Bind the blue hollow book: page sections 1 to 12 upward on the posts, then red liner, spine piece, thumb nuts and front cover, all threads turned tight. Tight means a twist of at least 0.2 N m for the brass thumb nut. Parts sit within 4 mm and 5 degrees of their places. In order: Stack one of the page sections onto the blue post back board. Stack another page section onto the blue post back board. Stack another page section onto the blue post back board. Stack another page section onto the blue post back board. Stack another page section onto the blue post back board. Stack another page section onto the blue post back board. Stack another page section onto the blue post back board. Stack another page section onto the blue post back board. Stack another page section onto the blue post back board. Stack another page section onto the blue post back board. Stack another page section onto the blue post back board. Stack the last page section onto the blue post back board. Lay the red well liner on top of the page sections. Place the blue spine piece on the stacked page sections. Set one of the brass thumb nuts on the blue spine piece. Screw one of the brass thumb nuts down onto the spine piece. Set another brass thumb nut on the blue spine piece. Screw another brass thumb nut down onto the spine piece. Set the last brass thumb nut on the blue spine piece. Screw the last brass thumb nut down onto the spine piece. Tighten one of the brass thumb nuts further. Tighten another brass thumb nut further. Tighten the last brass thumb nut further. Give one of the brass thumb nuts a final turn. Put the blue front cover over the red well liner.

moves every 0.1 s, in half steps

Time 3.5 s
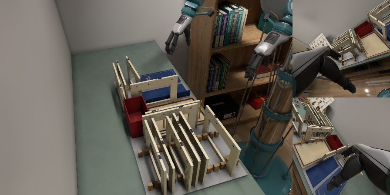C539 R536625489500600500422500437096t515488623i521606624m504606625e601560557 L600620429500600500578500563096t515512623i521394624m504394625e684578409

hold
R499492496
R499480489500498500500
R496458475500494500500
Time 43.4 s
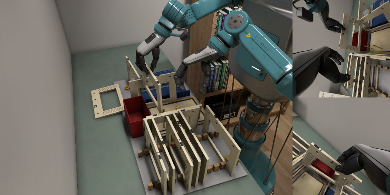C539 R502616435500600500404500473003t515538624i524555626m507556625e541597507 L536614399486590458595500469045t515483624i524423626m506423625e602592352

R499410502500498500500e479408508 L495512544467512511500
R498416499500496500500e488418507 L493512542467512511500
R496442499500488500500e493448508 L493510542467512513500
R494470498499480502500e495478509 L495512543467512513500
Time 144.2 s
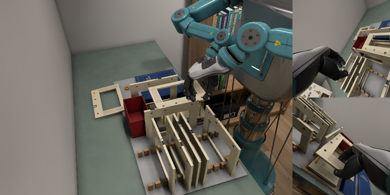C539 R552654451496600492404494474029t515525624i524569625m507569625e543610526 L539611384500600500599500484019t515470624i523436625m506436625e625563341

R500504500
R500502500498500501500
hold
hold
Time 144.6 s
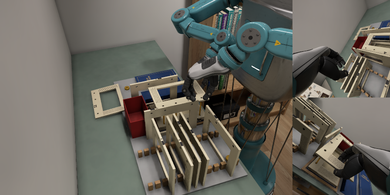C539 R552654451496599491404494474029t515525624i524569625m507569625e544610526 L539611384500600500599500484019t515470624i523436625m506436625e625563341

hold
R500500500
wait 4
R499500502498498499500
R499500502498496501500
L500500500
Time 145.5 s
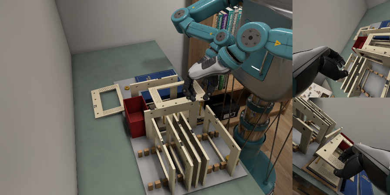C539 R552655451496599490404493473029t515525624i524569625m507569625e543610528 L539611384500600500599500484019t515470624i523436625m506436625e625563341

hold
hold
hold
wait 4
R502498501500498500500
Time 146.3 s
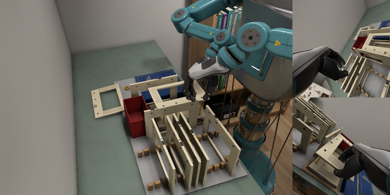C539 R552655451496599490404493472029t515525624i524569625m507569625e543610528 L539611384500600500599500484019t515470624i523436625m506436625e625563341

hold
hold
R500502500502500501500
R500504500
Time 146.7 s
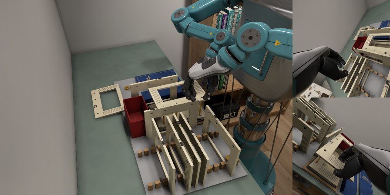C539 R553655451496599491404494471029t515525624i524569625m507569625e543610528 L539611384500600500599500484019t515470624i523436625m506436625e625563341

R500510500
R500514500
R500516500
R500514500
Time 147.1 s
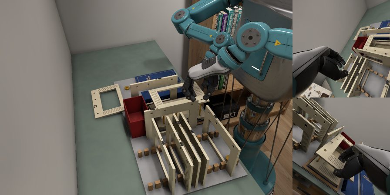C539 R553658451496600491404494471029t516525624i524569625m507569625e544612528 L539611384500600500599500484019t515470624i523436625m506436625e625563341

R500508500
R500504500
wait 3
Rt501517496m499489496
hold
hold
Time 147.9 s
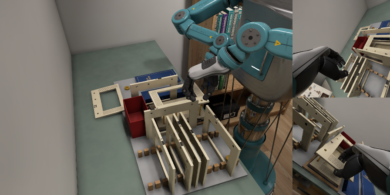C539 R553659451496599491404494471029t515525624i524569625m506569625e544612528 L539611384500600500599500484019t515470624i523436625m506436625e625563341

R500508500
R499520502e501504502
R499538502e505510504
R500550500e509518505
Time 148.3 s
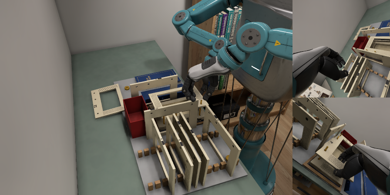C539 R552665451496600491404494471029t515525624i524569625m506569625e545613528 L539611384500600500599500484019t515470624i523436625m506436625e625563341

R502556501e513522504
R502554501t500513497i500494499m500492497e513522504
R500546500t500504499i500498500m500497499e511518503
R502534501t500499500i500501500m500501500e508514502
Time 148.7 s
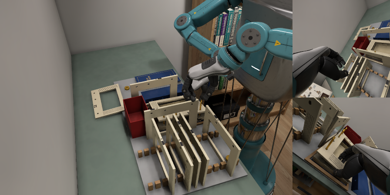C539 R552675451496599491404494471030t515524624i524570625m506569625e548618529 L539611384500600500599500484019t515470624i523436625m506436625e625563341

R502518501t500499500i500501500m500501500
Rt500498500i500502500m500502500
R500500500t500498500i500502500m500502500
Rt500494500i500505500m500506500
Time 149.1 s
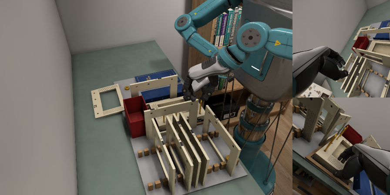C539 R553677451496599491404493471035t515522624i524572625m506572626e548619529 L539611384500600500599500484019t515470624i523436625m506436625e625563341

hold
hold
R500494500i500502500
R500486500
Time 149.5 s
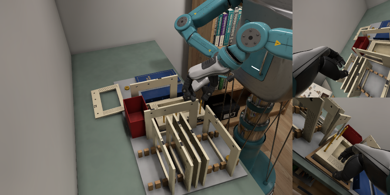C539 R553676451496599491404493471044t515517624i524576625m506577626e548619529 L539611384500600500599500484019t515470624i523436625m506436625e625563341

R500466500
R500446500
R500424500e480466496
R500406500e476458491
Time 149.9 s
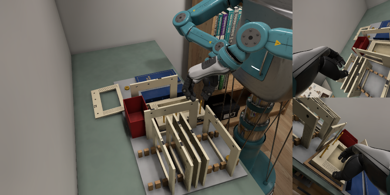C539 R553663451496599490404493472045t515517624i524577625m506577626e546615529 L539611384500600500599500484019t515470624i523436625m506436625e625563341

R498398499500500500500e476456489
R500398500e479456485
R500398500e480454483
R498406499500498500500t500503500i500497500m500497500e479446485
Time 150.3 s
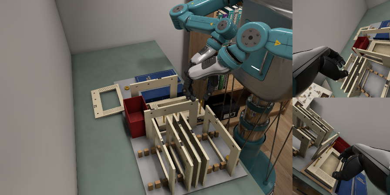C539 R552641452496599490404493471045t515517624i524577625m506577626e541605526 L539611384500600500599500484019t515470624i523436625m506436625e625563341

R489436501502490501500t500509500i500492500m500491500e482450505
R480466502502480499500t500512500i500488500m500488500e487462528
R469488505502472499500t500508500i500492500m500492500
R462498507502466499500t500504499i499497499m500498499
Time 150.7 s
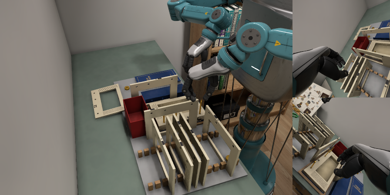C539 R549634452497600491409494459024t515527624i524566625m506566626e538596531 L539611384500600500599500484019t515470624i523436625m506436625e625563341

R460500509502464499500t499500500i500498500m500498500
R462500507502464501500t500499500i500499500m500499500
R462500507502462501500t500506499i500496500m500496499
R460502507502462501500t500501500i500498500m500498500
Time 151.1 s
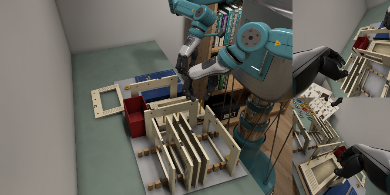C539 R540634454500600493426496433018t515530624i524564625m506563625e539593544 L539611384500600500599500484019t515470624i523436625m506436625e625563340

R460502509500464500500t500502500m500498500
R460500509502464499500t501507498i499496499m500496499
R460500507502462501500t500499500i500499500m500499500e504474526
R460500507502462501500t500505499i500497499m500497499e504478522
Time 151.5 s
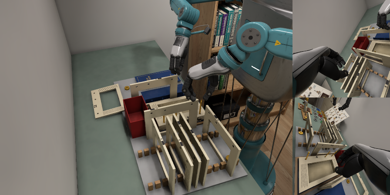C539 R531634456502600495447497415013t516533623i523561625m506561625e540589551 L539611384500600500599500484019t515470624i523436625m506436625e625563341

R462502507502462501500t499497502i501502501m500502501e504486516
R460500509502464501500t500502500i500499500m500499500
R460500507502464501500t500497501i500502501m500503501
R462502507501462502500i500501500m500502500
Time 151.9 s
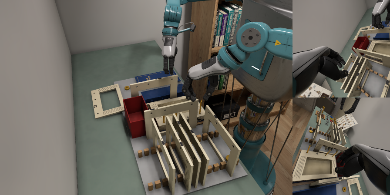C539 R523635457503600497471498404014t515532624i524562625m506562625e541586553 L539611384500600500599500484019t515470624i523436625m506436625e625563341

R462502507501462502500
R460500507501462502500
R460500507501462502500
R462502507503462503500
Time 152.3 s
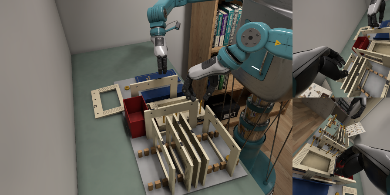C539 R514635459502600498499499400017t515531624i524563625m506563625e540587550 L539611384500600500599500484019t515470624i523436625m506436625e625563341

R462502507503462503500
R464504508501464502500
R469514505499468502500
R475524505501476502500
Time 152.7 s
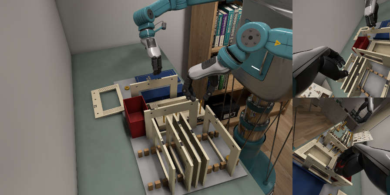C539 R507637460501600499524499403017t515531624i524563625m506563625e538589543 L539611384500600500599500484019t515470624i523436625m506436625e625563341

R487534502501486502500
R496538501
R498528501e501506498
R499516502
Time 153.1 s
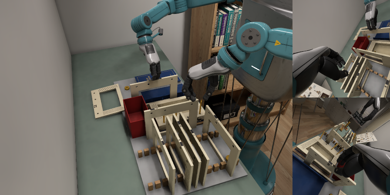C539 R506643461500600500528500404017t515531624i524563625m506563625e538592540 L539611384500600500599500484019t515470624i523436625m506436625e625563341

hold
R500502500
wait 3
R500506500 Lt500506500i500494500m500494500
R501510498 Lt500512500i500488500m500488500
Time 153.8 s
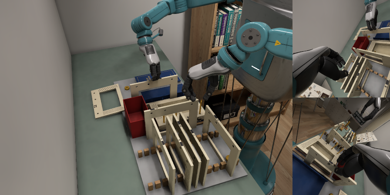C539 R506644461500600500527500404017t515531624i524563625m506563625e538592540 L539611384500600500599500484022t515471624i523435625m506435625e625563341

R501514498 Lt500512500i500488500
R500516500 Lm500493500
R500516500
R500516500t500503500i500498500m500498500
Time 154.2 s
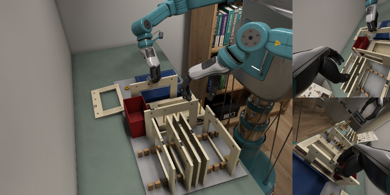C539 R506647461500600500527500404017t515531624i524563625m506563625e539594540 L539611384500600500599500484044t515482624i523423625m506424625e625563341

R500514500t500505500i500495500m500496500
R500514500t500505500m500496500
Rt500505500i500495500m500496500
R500504500t500504500i500495500m500496500
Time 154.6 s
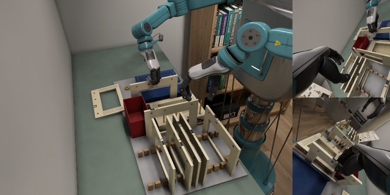C539 R506650461500600500527500404008t515536624i524558625m506559625e539595539 L539611384500600500599500484045t515483624i523423625m506423625e625563341

Rt500504500i500495500m500496500
Rt500499500i499500500m500495500
Rt500505498i499497499m500499499
Rt501513496i499494498m500497498
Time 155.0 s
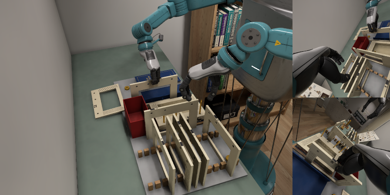C539 R506650461500600500527500404005t515536625i524556626m506556625e539595539 L539611384500600500599500484045t515483624i523423625m506423625e625563341

Rt502520493i498491497m500495497
Rt502519493i498491496m500493496
R500498500t502519493i498489496m499492496
R500492500
R500476500
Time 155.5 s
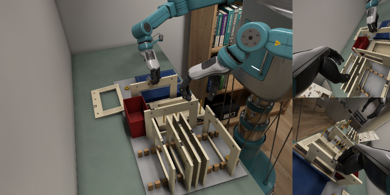C539 R506650461500600500527500404003t515538624i525555626m506556625e539595539 L539611384500600500599500484045t515483624i523423625m506423625e625563341

R501458498i497490496
R501438498
R500422500
R500410500e493452504
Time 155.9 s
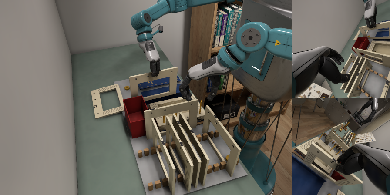C539 R506637461500600500527500404003t515538624i524555626m506556625e538590540 L539611384500600500599500484045t515483624i523423625m506423625e625563341

R500406500e493448502
R500404500e494450498
R500404500
R500402500
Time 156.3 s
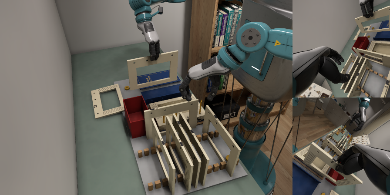C539 R506617461500600500527500404003t515538624i524555626m506556625e537579540 L539611384500600500599500484045t515483624i523423625m506423625e625563341

R500406500 L499500504498502501500
R497422497500508500500 L497502511491504501500
R494446494500516500500 L495504524485508502500
R488472492500526500500 L491506537477512506500
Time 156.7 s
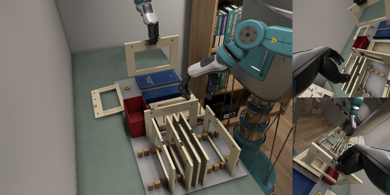C539 R506601460500600500522500402003t515538624i524555626m506556625e536572539 L539611386499600494598500481045t515483624i523423625m506423625e622562341

R486492490500532500500e503486509 L490508545470514508500
R485502489500536500500e503488511 L489510549467516507500
R486504490500538500500e503490511 L489508549466518508500
R485504489500538500500e502494507 L489510549467518511500
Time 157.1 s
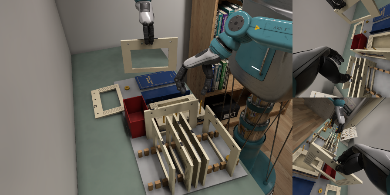C539 R503600458500600500496500400003t515538624i524555626m506556625e537569540 L536613395491596472595500470045t515483624i523423625m506423625e612559347

R485500487500538500500e503490505 L489508549469516512500
R485504487500536500500e502486501 L491512550469516512500
R485502489499536502500e502486501 L490512547469518513500
R485500487499538502500 L489510549471518514500
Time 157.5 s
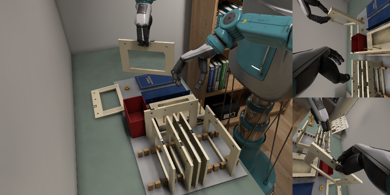C539 R499601455500600501473501404003t515538624i524555626m506556625e537567540 L534614403480587455592500460045t515483624i523423625m506423625e601556355

R485502487500538500500 L492510548471516514500
R485502487498538499500 L492512548470516516500
R485502489498538501500 L492512548469518518500
R485502487499538502500 L490512545471518518500e456498556
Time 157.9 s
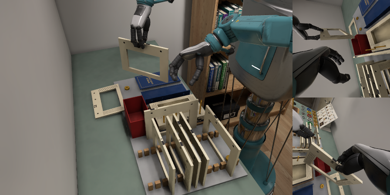C539 R496601453500600500444500417003t515538624i524555626m506556625e537565539 L531616414462570439585500447045t515483624i523423625m506423625e590556365

R487502488500538500500e500482479 L490512545473516519500
R487502488500536500500 L490512545473516519500
R486498490500532500500 L492512546473518519500
R490502493500524500500 L492514546473518521500
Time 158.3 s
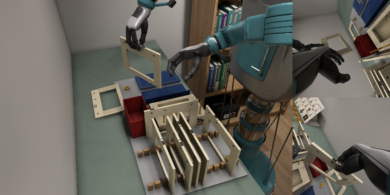C539 R493602450500600500424500435003t515538624i524555626m506556625e537562534 L528618424445550433578500437045t515483624i523423625m506423625e581557378

R494500494500518500500 L491512543474518523500e468542544
L489512543474516523500e474562532
R498500499 L489514543477516522500e477568527
R500500500 L491514543476518524500e482564524
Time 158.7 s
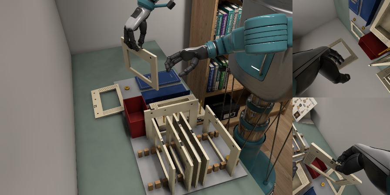C539 R492602449500600500419500441003t515538624i524555626m506556625e537561532 L526620433431527433569500428045t515483624i523423625m506423625e575568386

L490514541478518525500e488562519
L482512532480516523500e493554515
L473510519483514522500e499542504
L459508496489510515500e508536481
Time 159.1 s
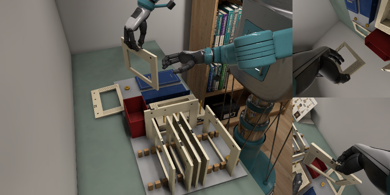C539 R492602449500600500419500441003t515538624i524555626m506556625e537561532 L522621440421507439562500421045t515483624i523423625m506423625e573579389

L449504476494506506500e515530463
L458502473498502501500e517526463
L476500482e511516476
L492500493
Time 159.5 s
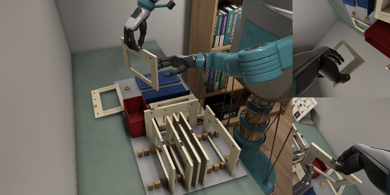C539 R492602449500600500419500441003t515538624i524555626m506556625e537561532 L513622436419500441559500419045t515483624i523423625m506423625e576585383

hold
hold
hold
hold
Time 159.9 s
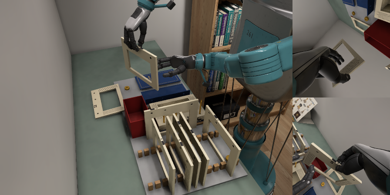C539 R492602449500600500419500441003t515538624i524555626m506556625e537561532 L513622436419500441559500419045t515483624i523423625m506423625e576585382

L495500496e503508497
L488500492502498501500e507514492
L479500485502496499500e507518490
L476502484503494497500e505510491
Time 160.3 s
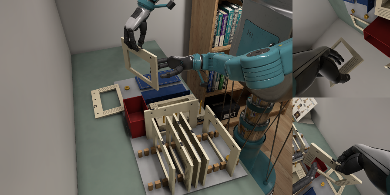C539 R492602449500600500419500441003t515538624i524555626m506556625e537561532 L510622434420502439561500420045t515483624i523423625m506423625e577587381

L481502488e503506497
L489498495
L497500497
L499500498500498500500
